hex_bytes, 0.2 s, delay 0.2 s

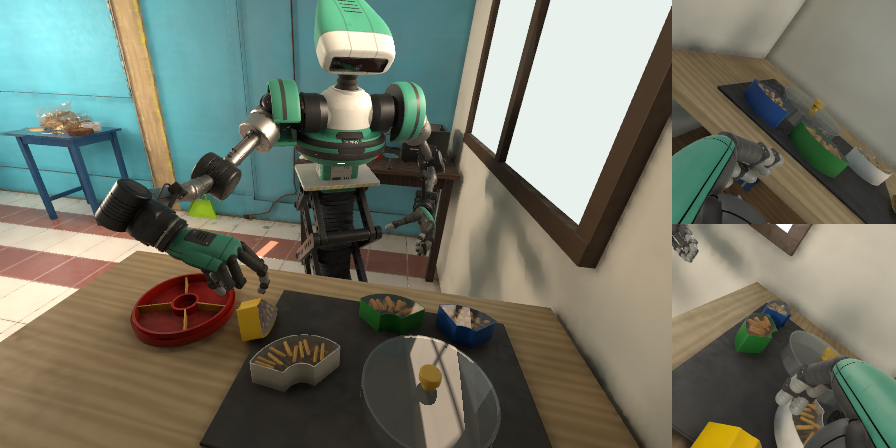R -160 349 443, 26 96 6, 96 -26 -10, 66, tips 15 6 125, 24 87 126, 6 87 125, -9 40 66, -21 39 60. L 196 396 741, -82 26 -51, -53 1 85, 96, tips 15 12 123, 21 -106 124, 4 -106 125, -13 -107 122, -28 -104 102. Base. Camera 467, 1 44 90, 100 -3 0

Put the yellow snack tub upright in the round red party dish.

8277D18E776C7F882550A800800800800800800800800800800800800800800800800800800800800800000800800800800800800800800800800800800800800800800800800
